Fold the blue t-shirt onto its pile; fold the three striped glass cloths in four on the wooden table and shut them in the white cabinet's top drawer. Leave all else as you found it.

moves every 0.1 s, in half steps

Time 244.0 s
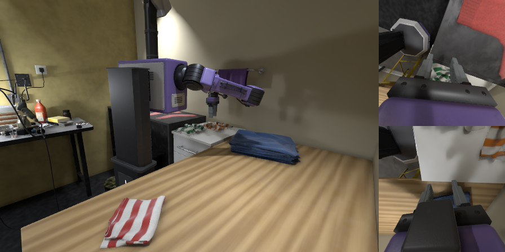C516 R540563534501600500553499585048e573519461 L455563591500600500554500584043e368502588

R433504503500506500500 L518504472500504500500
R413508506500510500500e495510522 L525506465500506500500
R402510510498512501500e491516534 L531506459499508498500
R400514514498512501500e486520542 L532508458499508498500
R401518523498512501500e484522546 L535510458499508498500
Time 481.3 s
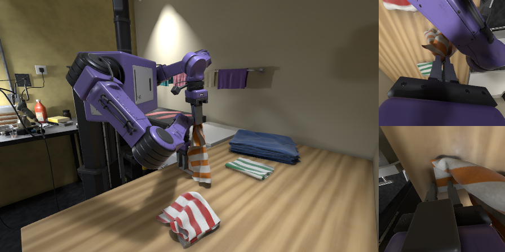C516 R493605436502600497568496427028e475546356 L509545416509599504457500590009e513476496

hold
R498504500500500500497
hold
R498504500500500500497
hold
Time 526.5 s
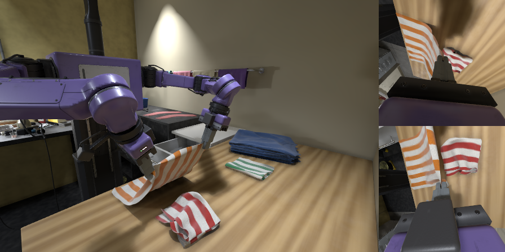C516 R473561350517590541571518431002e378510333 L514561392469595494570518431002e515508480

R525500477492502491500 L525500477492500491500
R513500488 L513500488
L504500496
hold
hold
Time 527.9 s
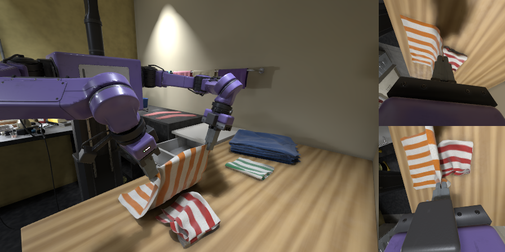C516 R476561348520591537571513430002e379509333 L516561389473596490571513430002e515508478

R471512530483500491500 L471514530489500486500
R462516539480498488500e459512492 L462518539486500483500
R457520544479498487500e455516493 L457520544485500481500
R455522546480498488500 L456522547485500484500
R457524544483500488500 L456524547486500486500e497516558
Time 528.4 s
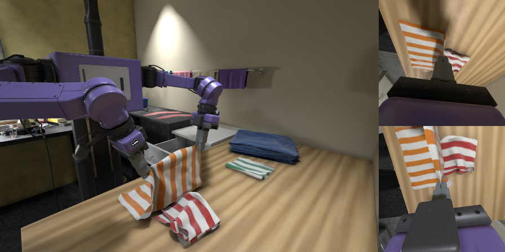C516 R468565356527593524571497430002e369511331 L509565397485597481571497430002e516509492

R457528544485500490500 L458526546488500487500e494518555
R457530544486500491500 L458528546489500488500
R457530544486500491500 L459530544489500488500
R458534543487500493500 L459534544490500490500
R459536542487500493500 L461538543490500490500
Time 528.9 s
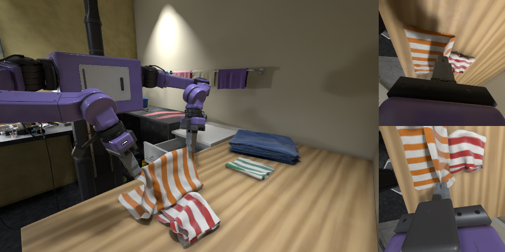C516 R460570364533593516571486431002e361512331 L501570405493596474571486431002e515511505

R461542540489502494500e484522504 L462542542492500491500
R462544539489502494500e486526505 L462546539492500491500
R464548537489502494500 L464548537492500491500
R467550535489500494500 L467548535492500491500
R470554532489500497500 L471554533492500494500
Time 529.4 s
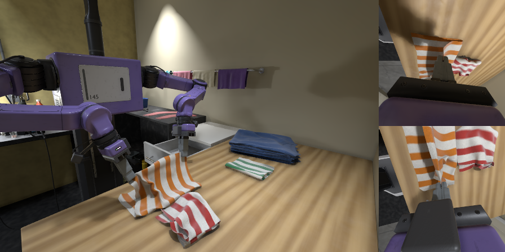C516 R452581372538592507569477432002e356516332 L493581414499594467569477432002e512513513

R472558529 L471556530
R474560525492502500500 L475560529496500496500
R475562523e504534510 L477562525496500496500e490526507
R477564522493502501500e505536511 L478564524e491528503
R478562521 L480562522e492528500
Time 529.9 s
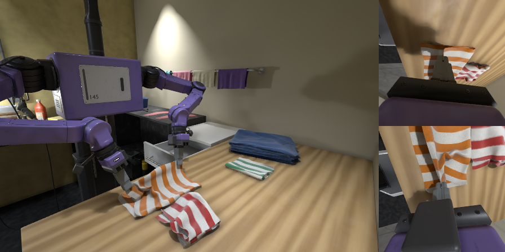C516 R447593377538593502569473432002e356523334 L488593419502593464569473433002e510517517

R481554518496500501500 L484554518
R486542514496500501500 L488544514
R491526508 L491526508
hold
hold
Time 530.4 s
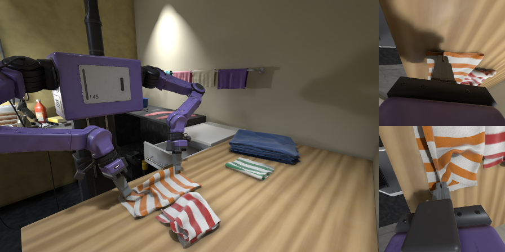C516 R445600379537593500569472433002e357527335 L487600421502593464569473433002e509520518

hold
hold
R497502500500500500524 L499502501
hold
hold
hold
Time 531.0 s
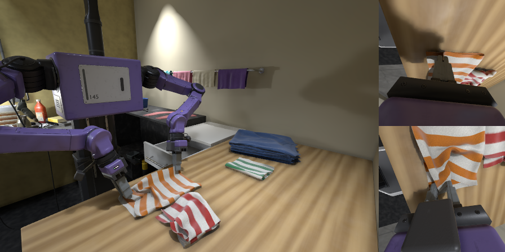C516 R445600379537593500569473433026e356527335 L487600421502593464569473433002e509520517

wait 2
R496502504
R490504507500502503500
R481504509503502506500
R471502511507502510500
R467496506508500512500
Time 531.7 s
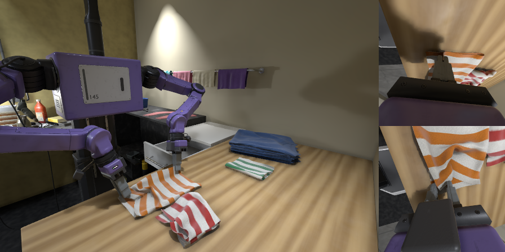C516 R443601380534594501569475432026e356526335 L487600421502593464569473433002e509520517

R465490501511500512500
R470482495511498509500
R478478491513500507500
R482474490513498505500
R488472490511500503500
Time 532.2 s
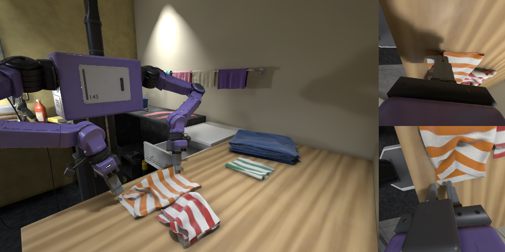C516 R438597379528595509570486430026e351521334 L487600421502593464569473433002e509520517

R489470491511498503500
R492468494510500502500e484486498
R493470496510500502500
R493476498507500502500
R494484500
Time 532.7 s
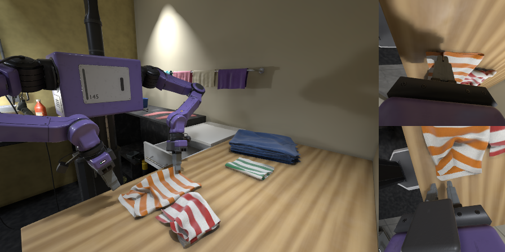C516 R436590377527595516571492430026e347518333 L487600421502593464569473433002e509520517

hold
R499498501501500501500
hold
hold
hold
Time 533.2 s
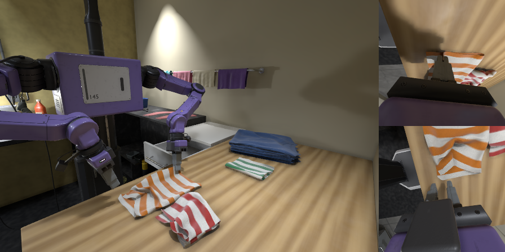C516 R436589377526595517571493430026e346517333 L487600421502593464569473433002e509520517

R507504499497500503508
R520508498496500507500
R538512494493500513500
R551516493491500520500
R558518491490500521500
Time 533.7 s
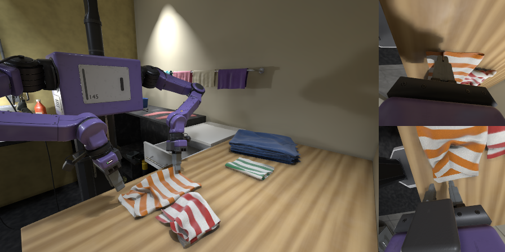C516 R440590376522596515571495430034e356518332 L486600421502593464569473433002e509520517

R560516493488500522500e609508507
R550514494490502518500e592510512
R538510497491502514500
R523506498
R510502499497500503500
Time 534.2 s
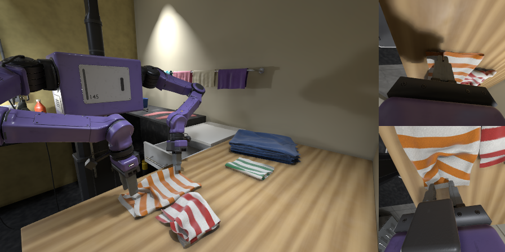C516 R451593374508599508571500430034e373519334 L487600421502593464569473433002e509520517

hold
hold
hold
R498506507499500501500
R500514514497500503500
R501524521494500506500
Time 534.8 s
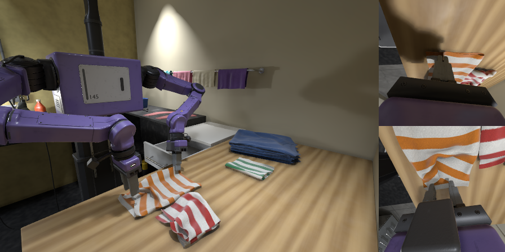C516 R452594375507600507571500430034e375519334 L487600421502593464569473433002e509520517

R504532524493500507500
R504538524491500508500
R502540520491500508500
R500538514493500507500e531522518
R497530508
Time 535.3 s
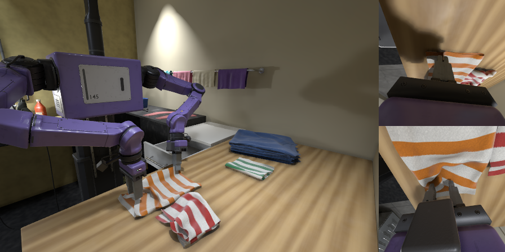C516 R453600379501600502571500430034e382522337 L487600421502593464569473433002e509520517

R496518504496500501500
R497508503
hold
R499502501500500500500
hold
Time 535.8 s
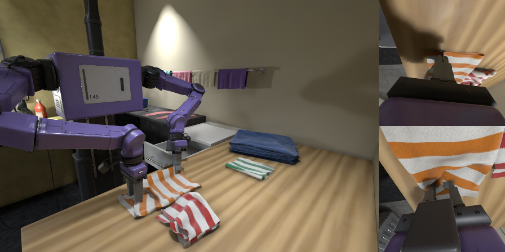C516 R452603380500600500571500430034e383523338 L487600421502593464569473433002e509520517

R499502501500500500466
hold
R499500501
hold
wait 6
R496494496501500499500 L500492500
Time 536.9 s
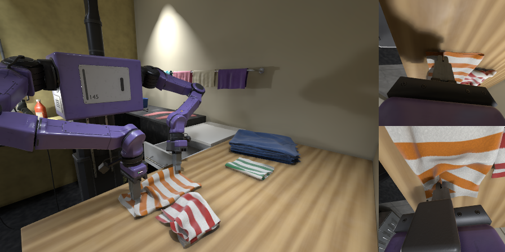C516 R453603380500600500571500430002e383523338 L487600421502593464569473433002e509520517

R495484489502500496500 L504482499501500499500
R496472479502500493500 L509468495504500499500
R496464473503500492500 L512458492507500499500
R499458467504500490500e466484485 L513452488508498500500
R504456466504500490500e468486487 L517450486507498502500
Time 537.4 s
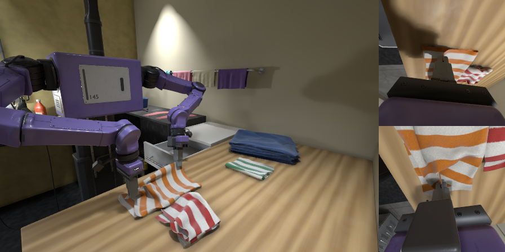C516 R452598375505600502571498430002e378520335 L489594420502594467569475432002e510518516

R508458470504500493500 L519450485507498504500
R511462473504500496500 L522452482507500504500
R513464473506500497500 L523452481507500507500
R515466472506500497500 L525454479507500507500
R515466472506500497500 L525456477507500507500e511494468
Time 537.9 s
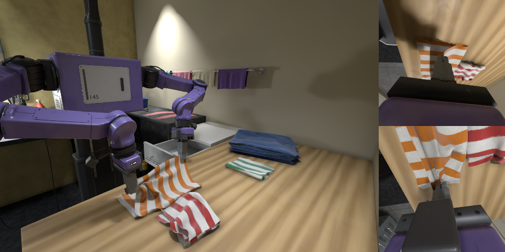C516 R455589369508599506571498430002e374516333 L493583416499596472570481431002e512514513

R518468472504500499500 L526458475507500507500
R519470474504500499500 L527460474507500507500
R522472474506500500500e510498502 L530462474508500509500
R525474474506500500500 L532468472511500509500
R525478471507500502500 L532472470511500509500
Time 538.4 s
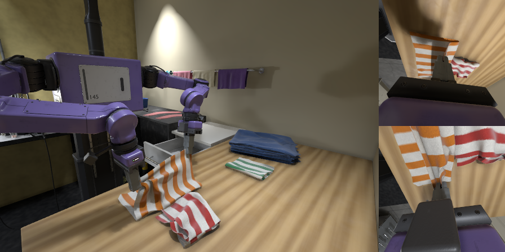C516 R459582363509599510571500430002e374514333 L500574410493597478571489430002e514512506

R526480469507500502500 L533474468511500512500
R526482469508500503500 L535476467511500512500
R528484471507500504500 L536478465511500512500e506502436
R528486471507500504500 L536482465511500512500
R528488471506500503500 L536486465511500512500
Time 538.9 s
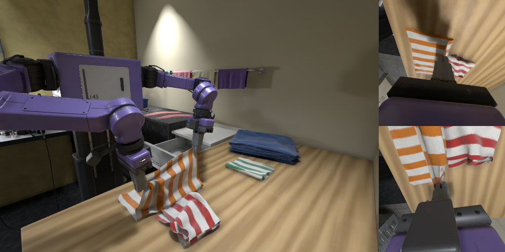C516 R466579356507598516571506430002e378512334 L507569402484598486571501430002e516511496

R526490472506500503500 L536488465510500510500
R522492476506500503500e534506512 L530490471508500509500
R516496482e531508512 L522492476506500506500
R509498489e522508509 L513496488
Re515508507 L504498496503500500500
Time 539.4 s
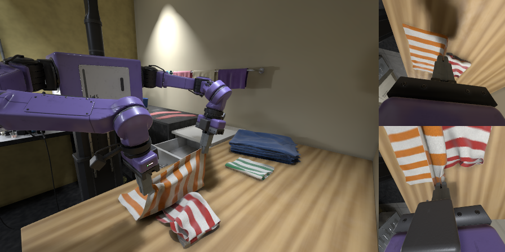C516 R470577351505598520571510430002e383512335 L513567396478597492571510430002e516510486

R499500501
R497500503500500500500
hold
hold
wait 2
R493504507499500499500 L494502508497500497500
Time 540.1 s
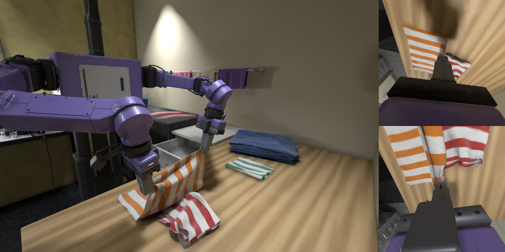C516 R471577351505598520571510430002e383513335 L514567396478597493571510430002e516509485

R487506512494500497500 L487504515494500494500
R478510518492500494500 L475508526490500490500
R473512523490500493500 L465510533488500487500
R470516526490500493500 L461514537485500487500e497514549
R470518529489500491500 L460516539485500487500
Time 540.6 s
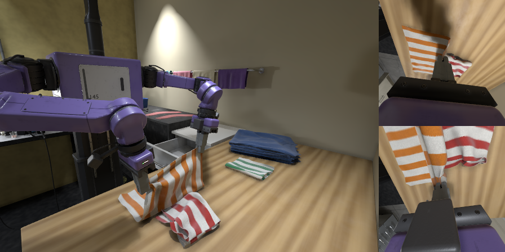C516 R467579355509598515571504430002e378513334 L509569400485598486571500430002e516510494

R471520528489500491500 L461520537485500487500
R471522528489500491500 L464522537486500486500
R471524528490500496500 L462524536488500487500
R471524528492500497500 L462526536489500488500
R471526528492500497500e493514501 L464530535490500490500
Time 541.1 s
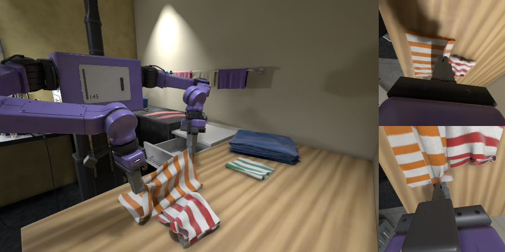C516 R461583360514599508571495430002e373514333 L501573408495597476571487431002e514511505

R471526528492500497500e491520503 L467534535492500491500
R471528528493500498500 L468538533492500491500
R473530526493500498500 L468540530492500491500
R474532525493500498500 L470544529492500491500
R475532523493500498500 L471544528493500493500
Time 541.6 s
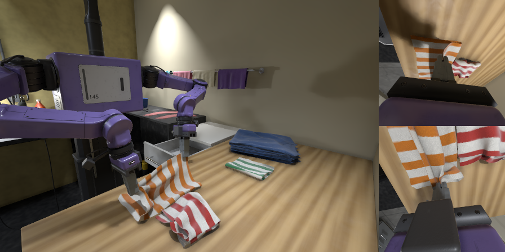C516 R456589366516599502571491430002e371517333 L495581414501595470570478432002e512513512

R477532522493500498500 L473548526494500494500e491522514
R477532519494500500500 L475548523496500496500e491524508
R480534519494500500500 L478552524496500496500
R481534518493500501500 L481552521
R481536518 L481554521
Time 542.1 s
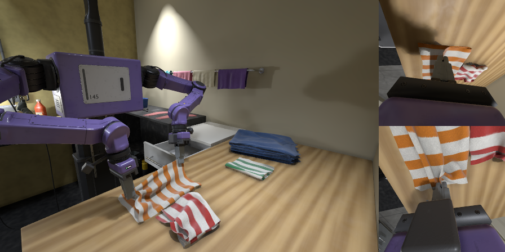C516 R452596370516599498571487431002e370520333 L490591419504594467569473433002e510517516

R483536517496502501500 L481554518
R486534514496502501500e504522507 L484546515
R488526511 L487538512
R493516507
hold
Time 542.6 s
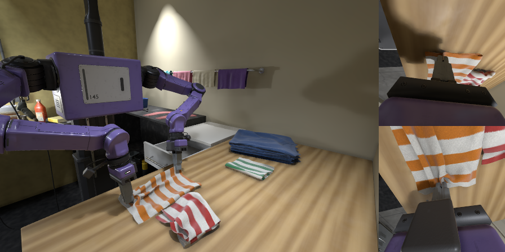C516 R449602372515599495570486430002e371523335 L487600422505594467569473433002e509520516

L497504503
hold
hold
hold
R494502503
R490502507499500499500
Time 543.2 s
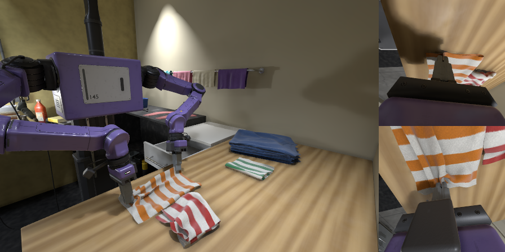C516 R449602372515599495570486430002e371523335 L487601422504594467569473433002e509520516

R484502512497500497500
R481500518496500496500
R480500517 L497502503
R484502515
R488502508
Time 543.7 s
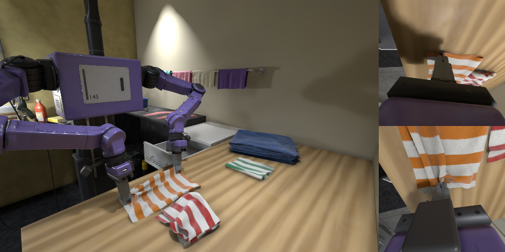C516 R446602375517598493570483431002e369523334 L487601422504594467569473433002e509520516

hold
hold
hold
R499502501499500499518 L499502501499500499518
hold
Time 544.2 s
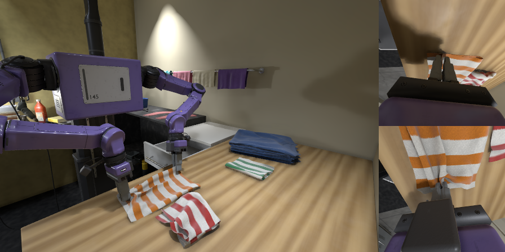C516 R445602375517598493570483431018e369523334 L487601422505594466569472433020e509520516

hold
L497500503500500500500
R497500503
R493500507 L493504507503498497500
R487500512 L487506512507498493500
R478502521 L477506522509496492500
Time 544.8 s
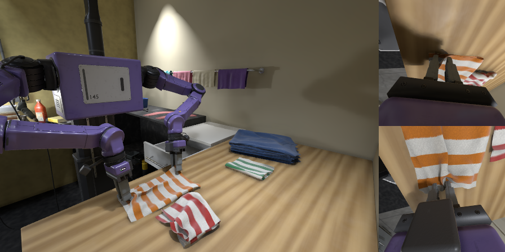C516 R445602376518598493570483431020e368523334 L486601423506594468569472433020e509521516

R470502529e494508503 L470504529509496492500
R462502533e491510503 L467504535507496493500
R461500534e489510503 L467504535506498494500
R461494532501500501500 L472496532504500499500
R464486529504500502500 L475488529506500503500
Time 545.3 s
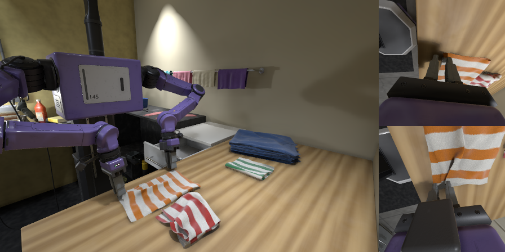C516 R437601383517598493570483431020e366525335 L480601429511596473569473433020e509522516

R470474523506498500500 L482476525505502509500
R476466515508498500500 L488468520505502511500e498484513
R481458507508498500500 L494460514505502511500
R484456498510500502500 L498456510505500511500
R486456491511500500500 L504456507505500511500
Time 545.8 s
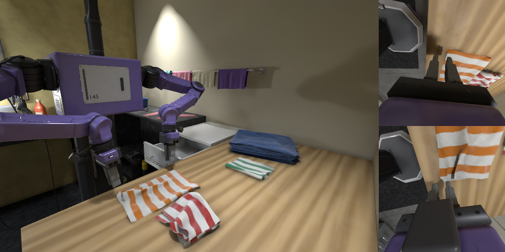C516 R433594385517598499571487431020e361520333 L478594433504597476570480431020e508518520

R485458484511500500500e461474493 L510458504505500511500
R486460480511498500500e459474495 L514462503505502511500
R486464477508498500500e460478496 L516464502504500510500
R488470478508500500500 L517470500504500507500
R491478481506500500500 L513478499503500506500
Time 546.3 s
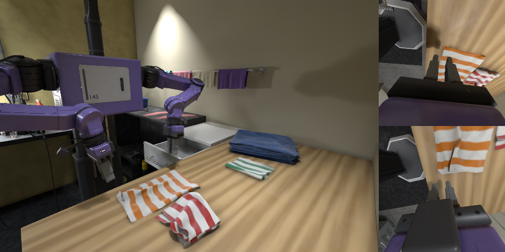C516 R430585380517598507571492430020e352515332 L481585433496598480571488431020e508513523

L508488500
L503496500
hold
hold
L499502501
R499502501500500500509
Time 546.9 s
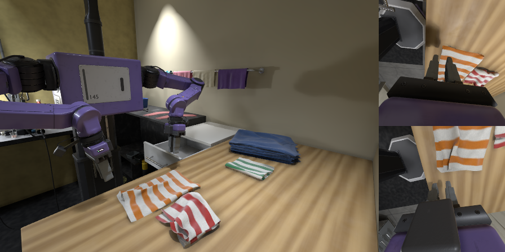C516 R430584379517598508571493430020e350514332 L482584433495598480571489430020e508512523

R507504502500504503500
R517508500500508506500
R531516501500512508500
R540522501500516511500
R544528502498520513500
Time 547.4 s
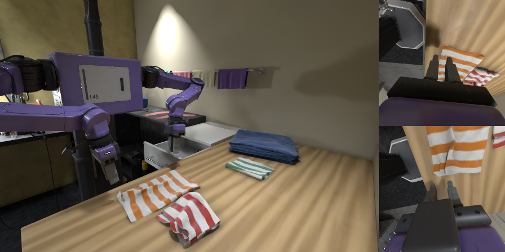C516 R435586379513599507566497425029e357514331 L482584433495598480571489430020e508512523

R544532502498522516500
R541538502498522516500e575522512
R538540502498520516500
R535544502498518513500
R531546501497516511500
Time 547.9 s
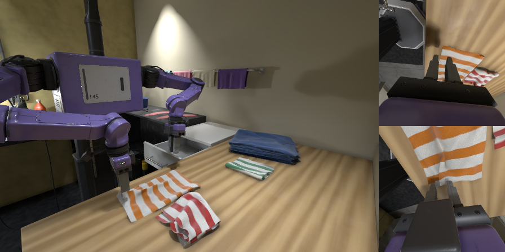C516 R443594379503600505555502417029e372518333 L482584433495598480571489430020e508512523

R523550501497514508500
R513552502498510507500e534528518
R504548502e519530515
R500538503
R499524501499500499500
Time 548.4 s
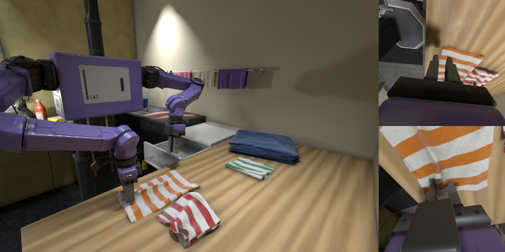C516 R447604379498600504549504413029e378523336 L482584433495598480571489430020e508512523

hold
R499504501499500499497
R499504501500500500490
hold
R499504501500500500509
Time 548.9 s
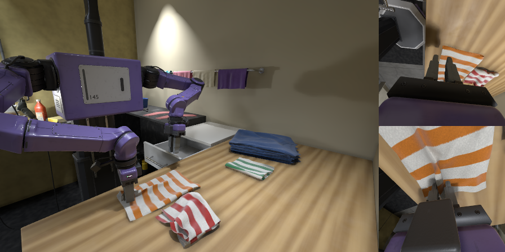C516 R447605379498600503549503413019e379523337 L482584433495598480571489430020e508512523

hold
hold
R497504500
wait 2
R493504510500500500532
R488504517
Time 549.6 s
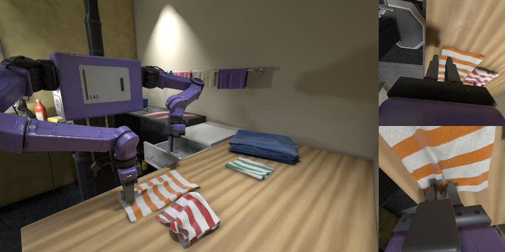C516 R447605379498600503549503413030e379523337 L482584433495598480571489430020e508512523

R487504521
R488504517501500501497
R490504512
R493502507
R496498504
